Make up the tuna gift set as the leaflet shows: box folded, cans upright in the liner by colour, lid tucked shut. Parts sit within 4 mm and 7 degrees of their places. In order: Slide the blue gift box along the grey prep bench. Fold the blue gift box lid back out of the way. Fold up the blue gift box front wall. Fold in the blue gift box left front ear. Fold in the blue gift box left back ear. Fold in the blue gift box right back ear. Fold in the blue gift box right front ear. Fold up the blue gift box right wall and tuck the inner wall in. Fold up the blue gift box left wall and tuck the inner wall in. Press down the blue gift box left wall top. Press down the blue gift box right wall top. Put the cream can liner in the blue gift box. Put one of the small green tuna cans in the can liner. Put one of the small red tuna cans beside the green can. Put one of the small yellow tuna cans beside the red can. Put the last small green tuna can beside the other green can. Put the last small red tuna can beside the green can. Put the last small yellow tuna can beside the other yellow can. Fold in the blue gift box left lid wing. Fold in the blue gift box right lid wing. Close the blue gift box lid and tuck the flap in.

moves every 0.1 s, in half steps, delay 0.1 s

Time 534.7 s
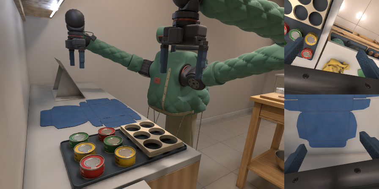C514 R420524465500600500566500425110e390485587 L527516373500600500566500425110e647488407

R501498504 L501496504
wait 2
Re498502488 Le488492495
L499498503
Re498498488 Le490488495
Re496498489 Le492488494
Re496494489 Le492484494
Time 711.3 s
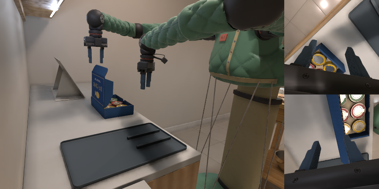C514 R439519483500600499586501552049e491463600 L507545463500600500460500408061e561470351

R501500496
R501500497
hold
hold
R505506503 L499512521508488512460
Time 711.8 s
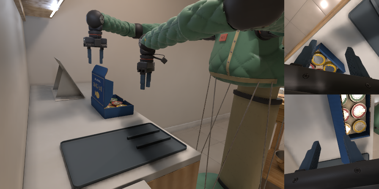C514 R439520483500600499586500552049e491463599 L506546463500600500460500408061e561470351

R508518504 L491528545519476525460
R509522503 L490536554523470531460
R509516503 L490534552523470531470
R515514506 L490534554523470531500
R520518508 L488534554523470531500
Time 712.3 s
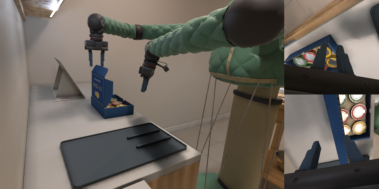C514 R441524485500600499586500552049e492466601 L503554476473595515483510402021e563484352

R520522508 L488532554523470531500e507580516
R518526509500500500500 L490534554525470532500e511588522
R515530506 L489534550523470532500e514596525
R509530503 L488534548523470532500e517602532
R507530502 L485536549523470531500
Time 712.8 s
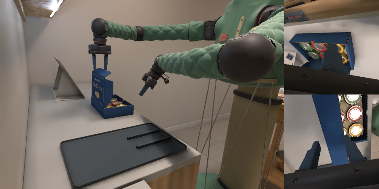C514 R444530487500600500586500552049e493468604 L500563489446582521503527404000e565507359

R504530501 L478544547522472529500
R501530497 L466556538516478524500e518594549
R499528496 L457560524512486517500e511566541
R499518496 L453554509505492509500e503538528
L457544497e498520520
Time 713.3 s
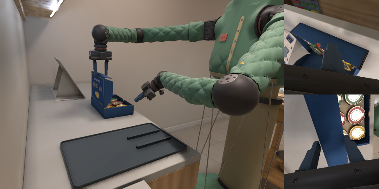C514 R444537487501600500586500552049e493472603 L491577499428567520515543411000e569528369

L466524492e496504508
L478506490e496498501
L489498491e496494499
hold
hold
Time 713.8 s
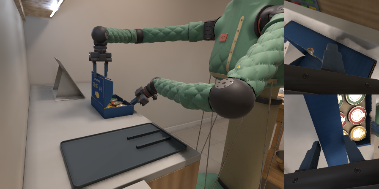C514 R444538487500600500586500552049e493472603 L484582497427566519515543411000e568528370

hold
R502498499501500502461
hold
R502500499
hold
hold
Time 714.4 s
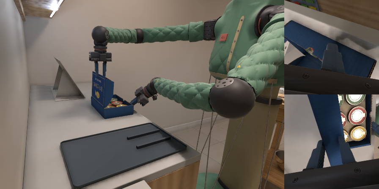C514 R444538487500600500586500552013e493472603 L484582497427566519515543411000e568528370

R504498499500500500496
hold
hold
R499502498
R494510494499498503500
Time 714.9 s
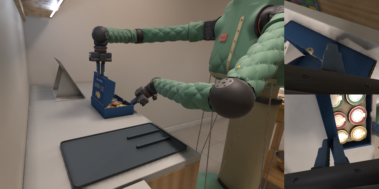C514 R444538487499600500586501552010e493472603 L484582497427566519515543411000e568528370

R491518492
R491526492499500503500
R491526492499500503500
R496518495499500503504
L502496499
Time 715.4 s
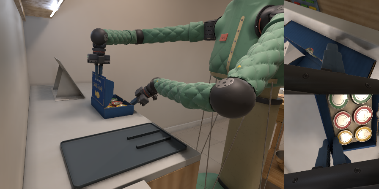C514 R441541485497600498585503552012e493474602 L484582497427566519515543411000e568528370

hold
R504500501500500500496
hold
R504496499500500500496
hold
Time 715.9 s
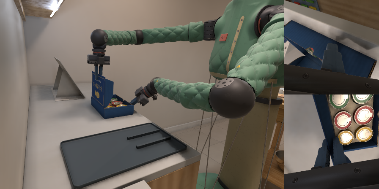C514 R442542485497600498586503552009e493474602 L484582497427566519515543411000e568528370

hold
hold
hold
R514496504501500502540e500498494 Le501490504
R525498511501500502540
R530498513500500500540
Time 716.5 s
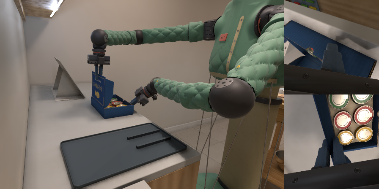C514 R444542486497600498586504552015e494473604 L484581497427566519515543411000e569526370

R530502513500500500540
R524516509502500499540
R518532509501500497529
R520538510
R526534515
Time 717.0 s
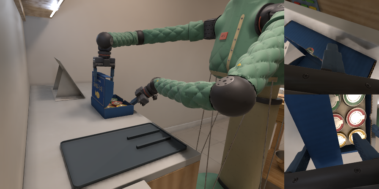C514 R449548490498600499586502552084e495476608 L484582497427566519515543411000e569527370

R535520518499500503500
R543516524497500505500e509506522
R546518525497500505500e513510527
R543522524496500506500e515518527
R540528520496500506500
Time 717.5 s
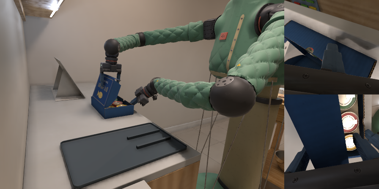C514 R459554495493600496585508551084e499478617 L484581497427566519515543411000e569527370

R535532518497500505500
R523534512505500496500
R509534503510500486500
R501534496512500479500
R501536496513500477500
